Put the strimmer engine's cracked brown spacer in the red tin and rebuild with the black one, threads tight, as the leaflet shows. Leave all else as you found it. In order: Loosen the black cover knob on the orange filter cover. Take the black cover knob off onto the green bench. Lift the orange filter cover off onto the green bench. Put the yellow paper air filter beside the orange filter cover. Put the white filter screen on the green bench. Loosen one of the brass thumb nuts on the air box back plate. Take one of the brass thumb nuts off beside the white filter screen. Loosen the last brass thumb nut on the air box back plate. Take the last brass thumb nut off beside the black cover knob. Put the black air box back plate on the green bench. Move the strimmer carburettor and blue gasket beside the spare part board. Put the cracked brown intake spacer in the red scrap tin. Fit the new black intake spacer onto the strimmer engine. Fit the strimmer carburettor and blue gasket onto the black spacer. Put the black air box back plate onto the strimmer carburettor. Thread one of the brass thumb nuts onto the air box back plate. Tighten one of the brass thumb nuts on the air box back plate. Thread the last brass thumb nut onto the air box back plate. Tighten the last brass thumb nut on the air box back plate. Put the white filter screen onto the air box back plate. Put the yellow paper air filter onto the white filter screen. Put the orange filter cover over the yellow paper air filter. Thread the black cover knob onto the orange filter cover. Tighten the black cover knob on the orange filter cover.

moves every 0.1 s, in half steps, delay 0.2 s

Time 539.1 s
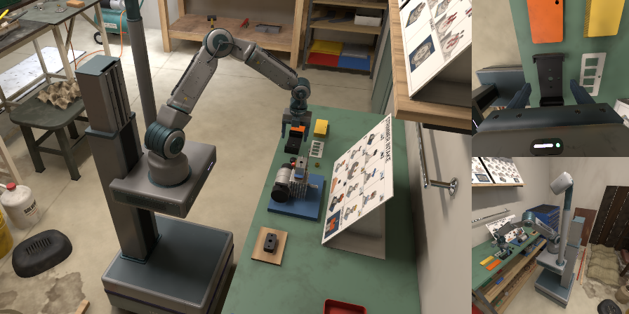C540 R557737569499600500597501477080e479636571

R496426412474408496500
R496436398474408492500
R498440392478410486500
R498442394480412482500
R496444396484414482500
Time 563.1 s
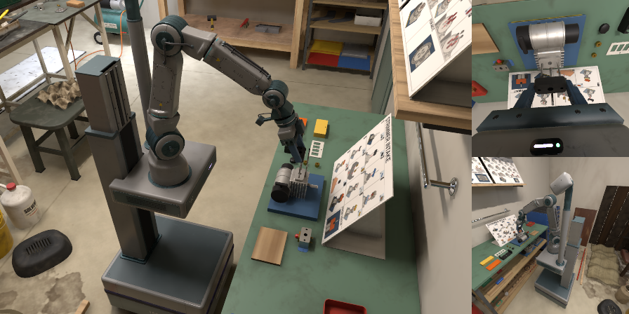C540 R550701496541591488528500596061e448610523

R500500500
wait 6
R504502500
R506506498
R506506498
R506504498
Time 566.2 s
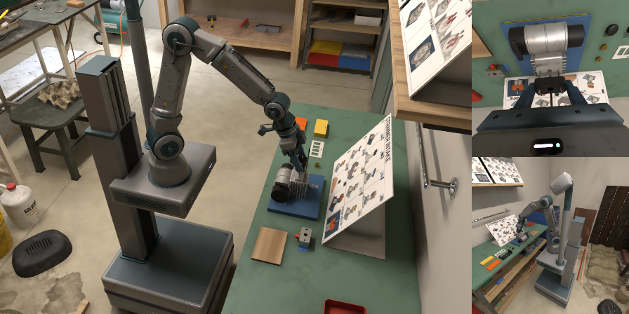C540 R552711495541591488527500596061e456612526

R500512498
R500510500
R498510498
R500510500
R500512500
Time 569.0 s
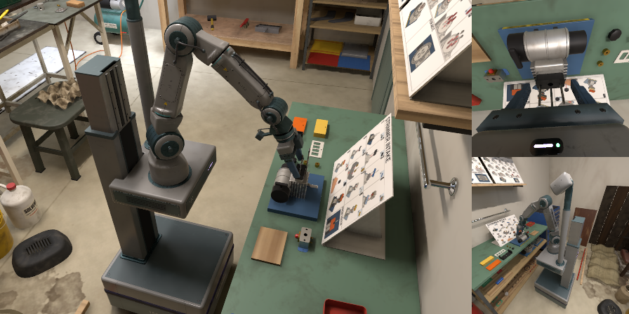C540 R549714496541590489527500596082e457612526

R465450429
R476478404
R486500392
R496518388
R504532392
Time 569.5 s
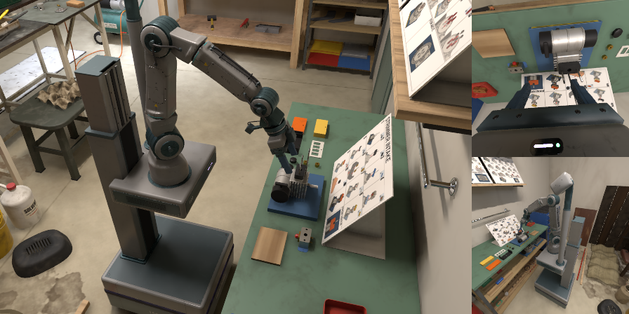C540 R541701478541591489527499596082e445610519

R518548400
R528564408
R529576421
R525582432
R513584452
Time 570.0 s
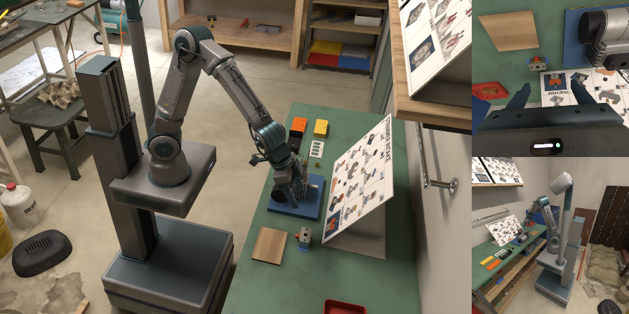C540 R544712454540591489528499596082e465615518

R503578472e549530467
R494558492
R494536500
R496514502
hold
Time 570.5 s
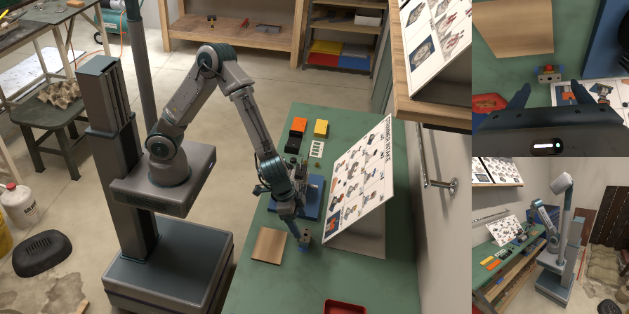C540 R546731445541591489527499596082e482623508

hold
hold
hold
R506516498500498500497
R514536494500498500497
R522552490
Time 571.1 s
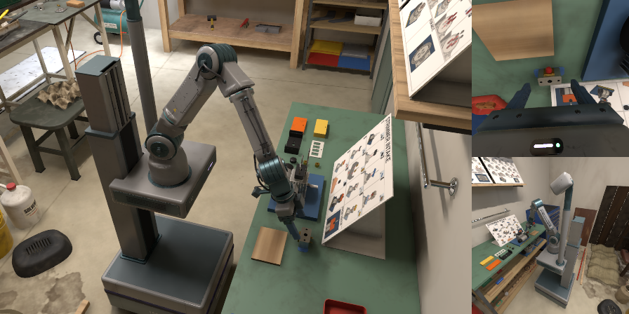C540 R546733445541591489527500596082e483624507

R524556492
R520544494
R514528498
R506512498
hold
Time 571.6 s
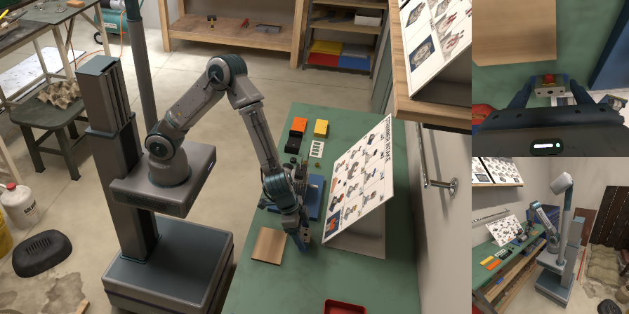C540 R551744443541591489527499596079e490630502

hold
hold
R500500500500500500475
hold
hold
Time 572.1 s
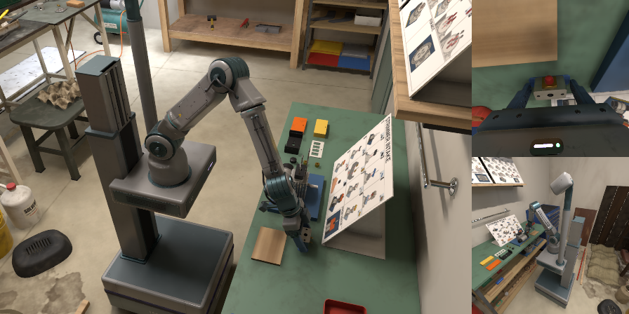C540 R551746443541591489527500596079e491631501

hold
R500494500
R500482500500500500495
R500462500
R500438500
R498422502
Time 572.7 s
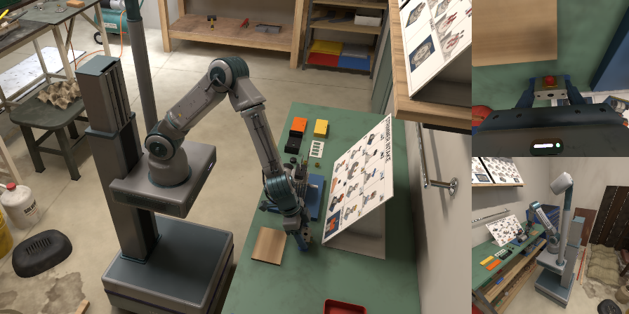C540 R551744443541591489527500596058e490630502

R498414506e469472539
R494416516
R487420530
R481426542
R477432552
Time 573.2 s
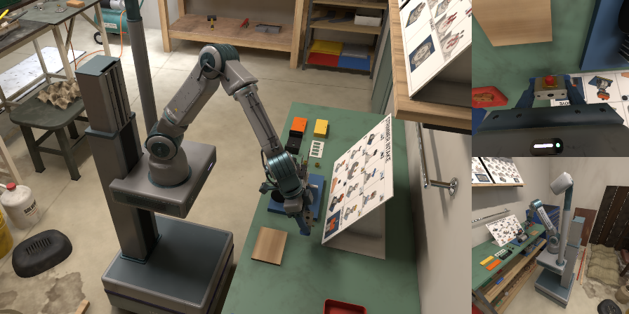C540 R551723446541591489527500596058e479621512

R477440560
R477444564
R481450570
R487458576
R495468582
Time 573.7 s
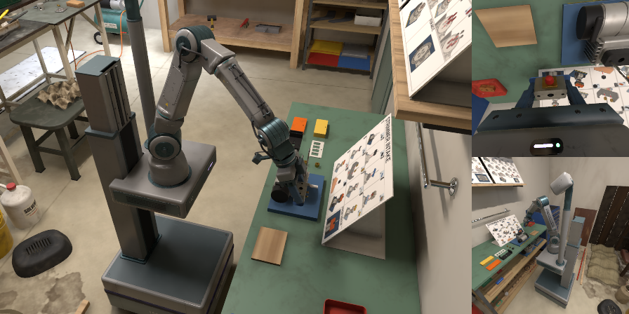C540 R545706461541591489527500596058e460613520

R502480584500502502500
R510488586
R514496584
R519500576
R521504562
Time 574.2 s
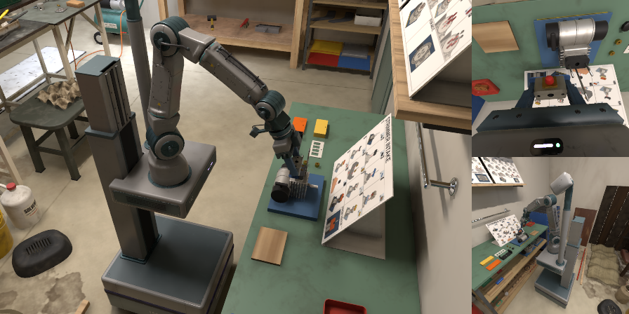C540 R545700483540591488528500596058e447610521

R519504546
R513504530
R508502514
hold
hold
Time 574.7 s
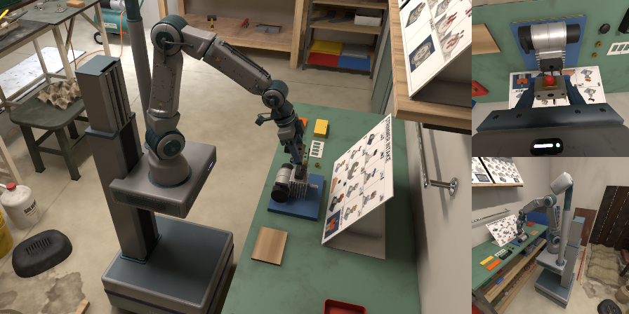C540 R549701495540591488528500596058e449610523

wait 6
R502500500
R504504500
R506506500e510502512
R506506498
R506504498
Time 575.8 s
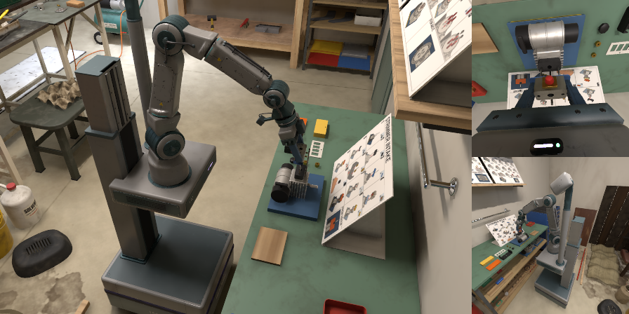C540 R550701496540591488528500596058e450610524

R506504496
R504504498
R502506500
R500508500
R500508500
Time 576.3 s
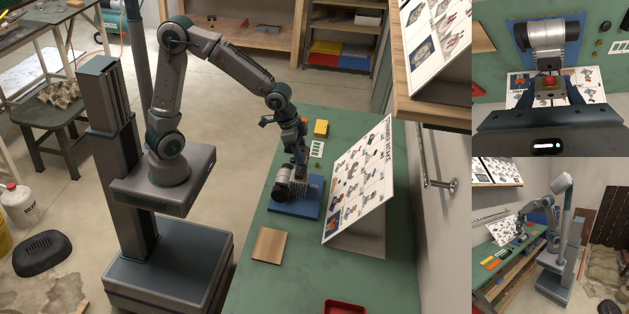C540 R552703495540591488528500596058e452611526

R500510500
R500510500
R500510500
R500510500
R500510500
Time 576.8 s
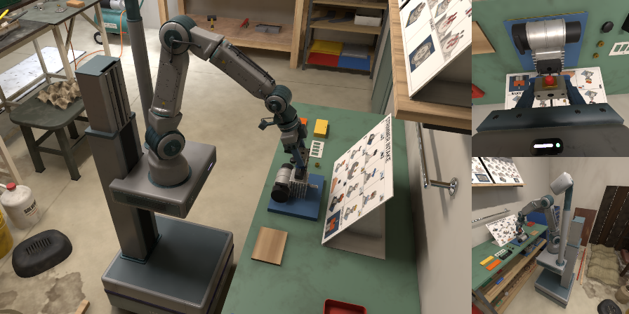C540 R552705495540591488528500596058e454611527

R500510500
R498510500
R498510500
R500510500
R500512500
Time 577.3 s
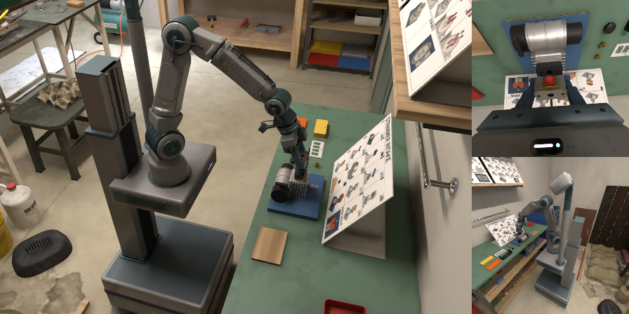C540 R552708495540591488528500596058e456612528

R500512500
R500510500
R500510500
R500510498
R500510498
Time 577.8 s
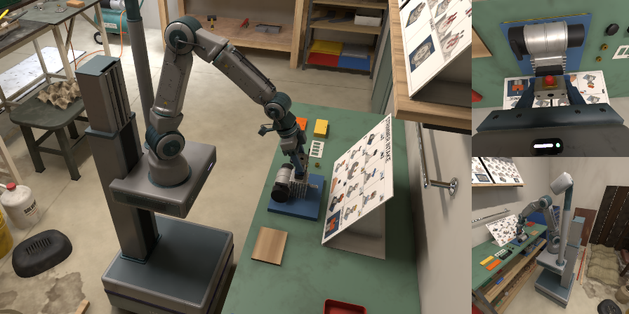C540 R552711495540591488528500596058e458612528

R500510500
R500510500
R498510500
R498508500
R500504500
